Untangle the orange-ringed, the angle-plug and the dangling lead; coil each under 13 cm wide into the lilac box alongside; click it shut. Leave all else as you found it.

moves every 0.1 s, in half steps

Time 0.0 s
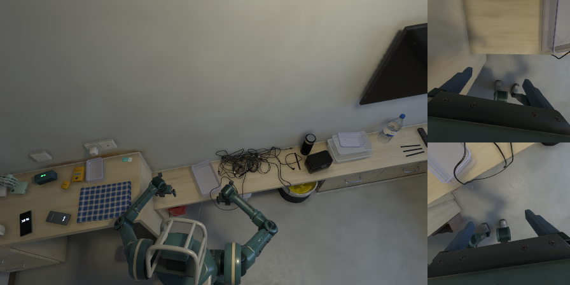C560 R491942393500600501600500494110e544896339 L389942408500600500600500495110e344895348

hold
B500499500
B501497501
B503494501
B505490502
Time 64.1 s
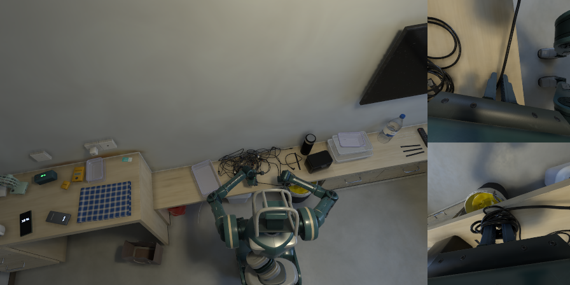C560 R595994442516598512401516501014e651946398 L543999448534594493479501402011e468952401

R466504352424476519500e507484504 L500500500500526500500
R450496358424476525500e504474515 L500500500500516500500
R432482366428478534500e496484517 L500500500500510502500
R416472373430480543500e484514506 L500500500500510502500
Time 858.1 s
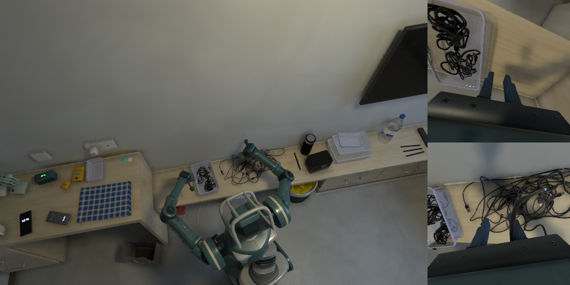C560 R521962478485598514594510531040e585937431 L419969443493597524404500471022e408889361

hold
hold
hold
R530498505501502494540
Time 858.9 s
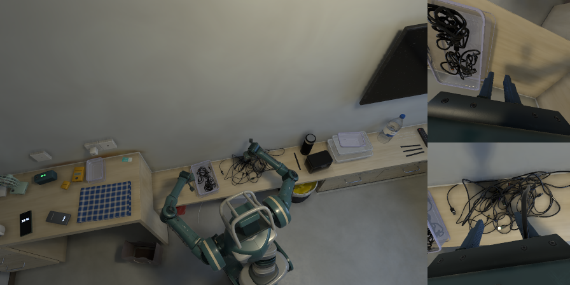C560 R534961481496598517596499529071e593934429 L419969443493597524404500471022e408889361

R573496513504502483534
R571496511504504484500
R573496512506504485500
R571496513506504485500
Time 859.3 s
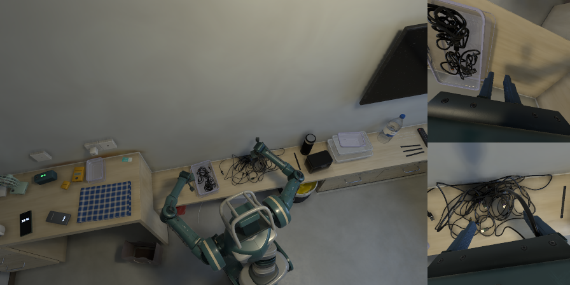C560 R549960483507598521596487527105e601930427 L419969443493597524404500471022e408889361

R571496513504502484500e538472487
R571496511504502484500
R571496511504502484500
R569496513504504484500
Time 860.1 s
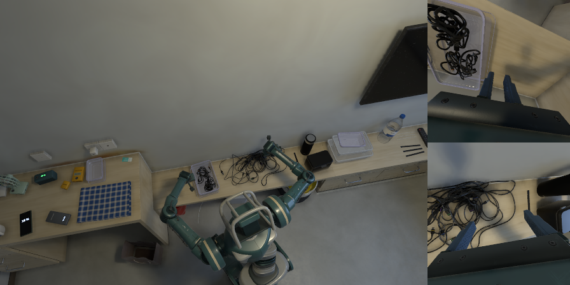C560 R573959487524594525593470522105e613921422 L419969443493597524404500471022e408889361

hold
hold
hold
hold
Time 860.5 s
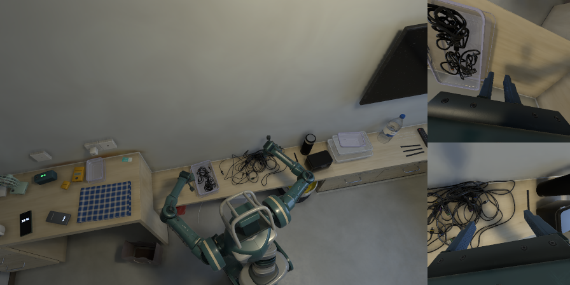C560 R573959487525594525592469522105e612922422 L419969443493597524404500471022e408889361

hold
hold
hold
R461496476496498507460
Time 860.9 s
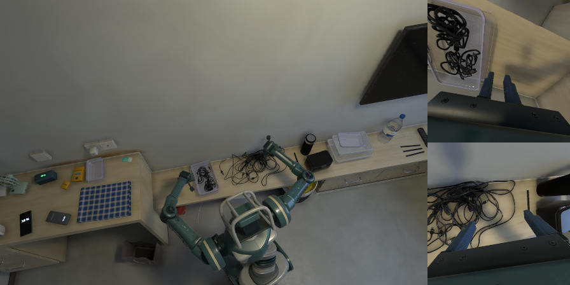C560 R573959487525594525593469522105e612922422 L419969443493597524404500471022e408889361

R423494451492498515460
R406490438489498518460e480504516
R406490438489498518500e481490520
R407490441490496516500e478488522
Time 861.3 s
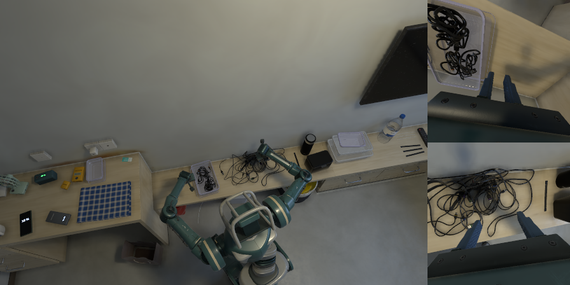C560 R556957476514597519595481526073e609923425 L419969443493597524404500471022e408889361

R406492438489496518500e472496522
R404490438489498518500e470496524
R405492442489498518468e463498526
R401498458490498516500e450510527
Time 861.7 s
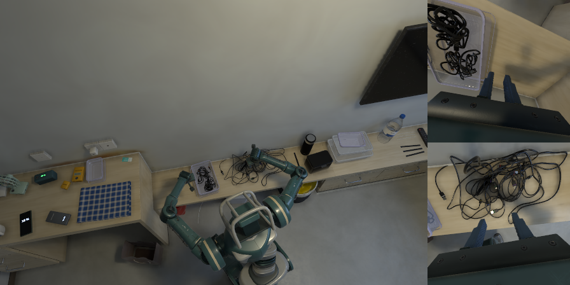C560 R536955463501599513596495529051e602922430 L419969443493597524404500471022e408889361

R399508474492498515500e440514529
R395516491495498513500e431514529
R394522503497498512500e424518525
R393524509497498512500
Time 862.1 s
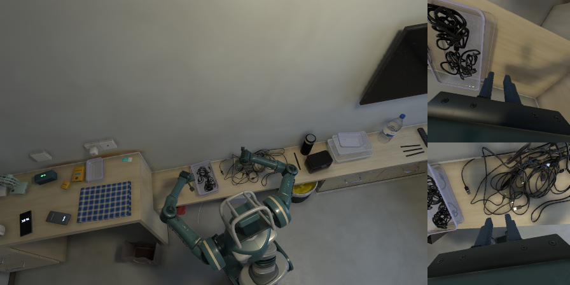C560 R514958461492599508595505530028e588925436 L419969443493597524404500471022e408889361

R391524509497498512500
R393524509497498512500
R391524509497500512500
R393524509497500512500
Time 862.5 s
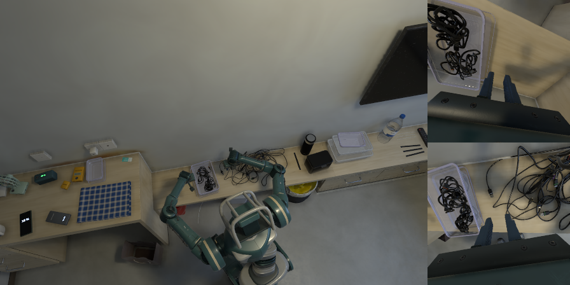C560 R494962462485599506594512531028e569930438 L419969443493597524404500471022e408889361

R397524510497498512500
R412530507498498510500
R427534503500500508500
R448538502
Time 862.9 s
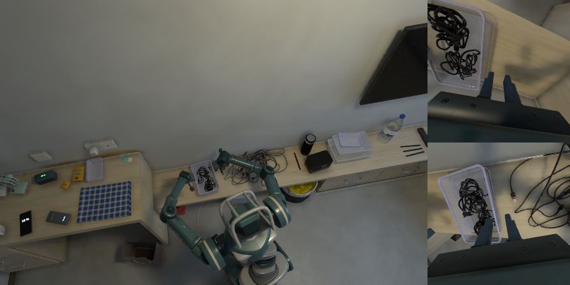C560 R472969464478597503593520531028e554932437 L419969443493597524404500471022e408889361

R463542499
R472544497
R474542496
R484526496
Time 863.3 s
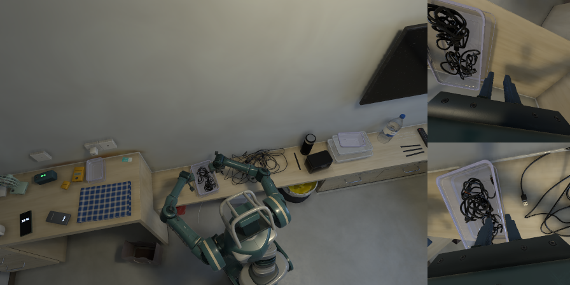C560 R465978463477597504593521531028e548934435 L419969443493597524404500471022e408889361

R494510499
hold
hold
R498512501
R497526503
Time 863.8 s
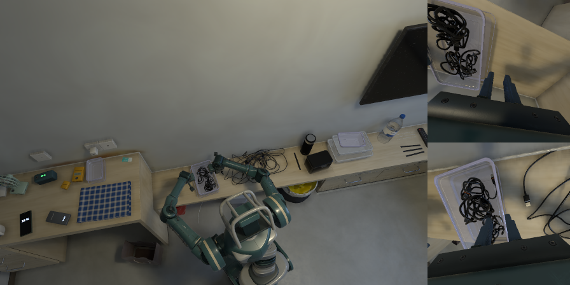C560 R465980463477597504593521531028e547935434 L419969443493597524404500471022e408889361

R496534501
R495534503
R496534501
R496532501
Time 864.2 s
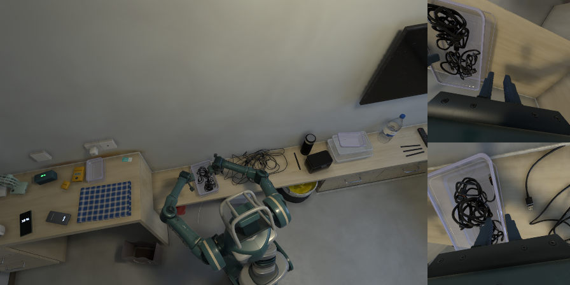C560 R464987464477597504593521531028e546937432 L419969443493597524404500471022e408889361

R496520501
hold
R500500500
R502500500500500500494
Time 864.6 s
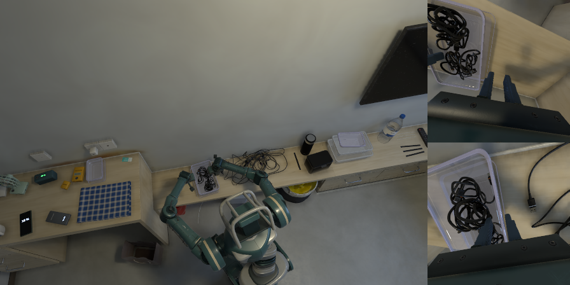C560 R463989464477597504593521531028e545938432 L419969443493597524404500471022e408889361

R502500500
hold
R500500500500500500494
hold
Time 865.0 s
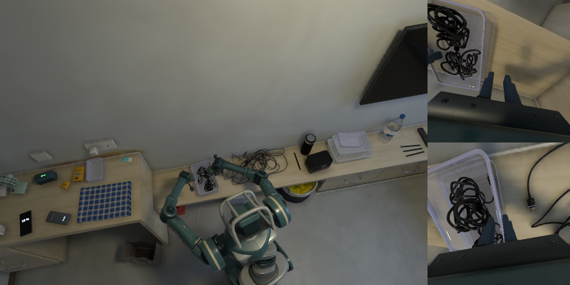C560 R463989464477597504593521531016e545938432 L419969443493597524404500471022e408889361

R500500500500500500494
hold
R500498500500500500497
hold
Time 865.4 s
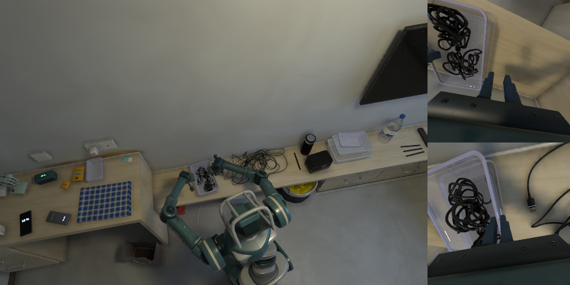C560 R463989464477597504593521531009e545938432 L419969443493597524404500471022e408889361

hold
hold
R498500500500500500497
hold
hold
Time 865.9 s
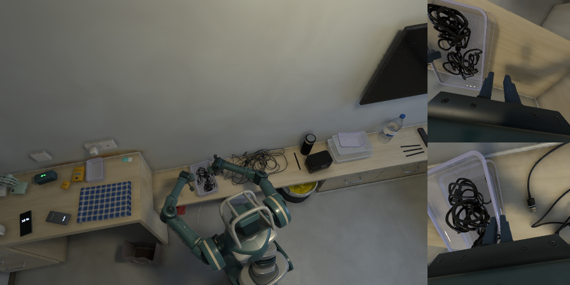C560 R463989464477597504593520531008e545938432 L419969443493597524404500471022e408889361

hold
R500484500499498504500
R500470500499498506500
R498460500499500506500
R496458499497500505500
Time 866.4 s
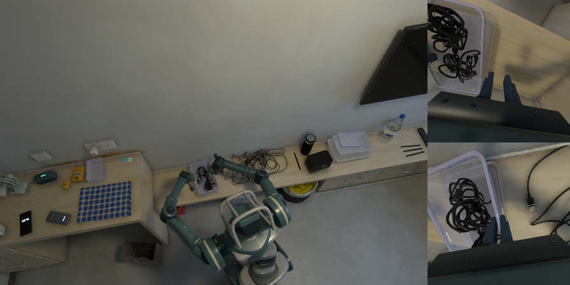C560 R463985464475597503592523531008e546937433 L419969443493597524404500471022e408889361

R498458500496500507500
R498462500498500508500
R500478500
hold
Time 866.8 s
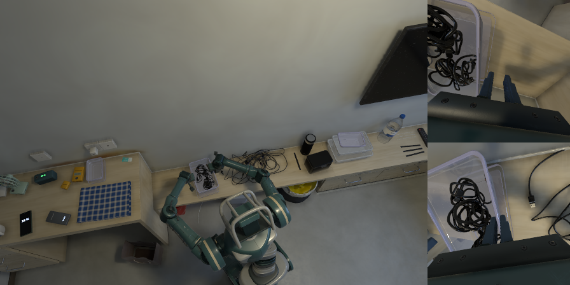C560 R463978464471596502591527531008e547936434 L419969443493597524404500471022e408889361

hold
hold
R516492502
R534488504 L500502500498500500500
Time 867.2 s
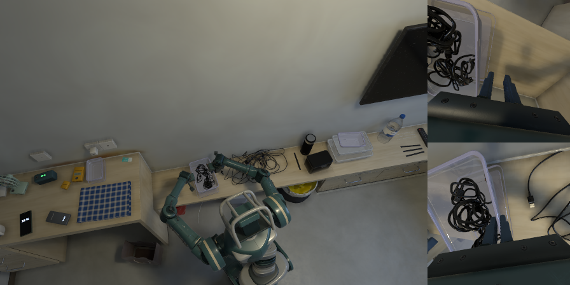C560 R464978464472596502591526531008e548936434 L419969443493597524404500471022e408889361

R544484506 L505514505496500499500
R542486506 L509530513492500498500
R543484508 L513540515490500498500
R543484508 L513538515491500496500
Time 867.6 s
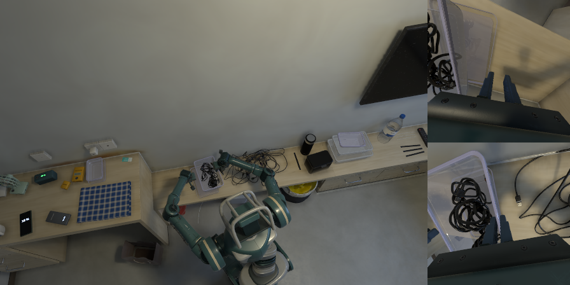C560 R473975465471596502591527531008e557936435 L420974445494598519404500471022e411893365

R543484508 L511538513492500498500
R542484506498500500500 L511538513496500499500
R544484506 L513538513
R539484507500500500500 L514538512
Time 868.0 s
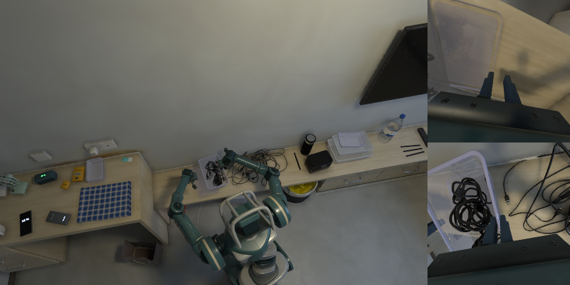C560 R482972467472596502591526531008e564935436 L423982447496599515404500471022e417900370

R526490504 L514538512
L514538512
L514538512
L514536510
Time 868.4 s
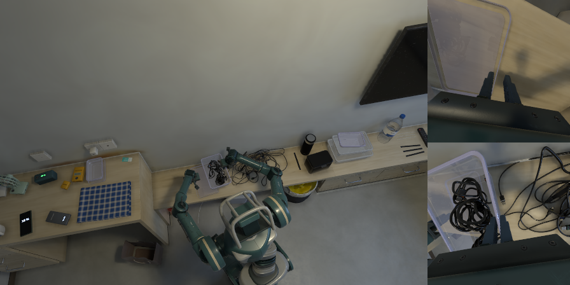C560 R485971467472596502591526531008e567935436 L426990450495599515404500471022e421906373

R500498500 L509524506
hold
hold
hold
hold
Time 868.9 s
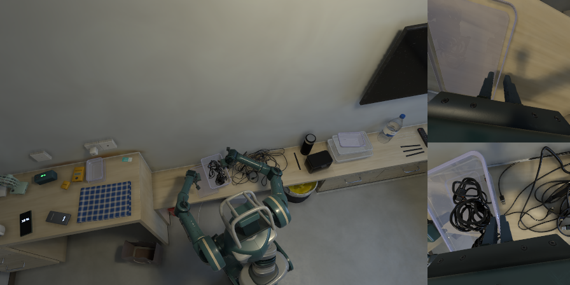C560 R485971467472596502592526531008e567935436 L427993451495599515404500471022e423909374

L495506503
L490514508
L487518509
L490516508
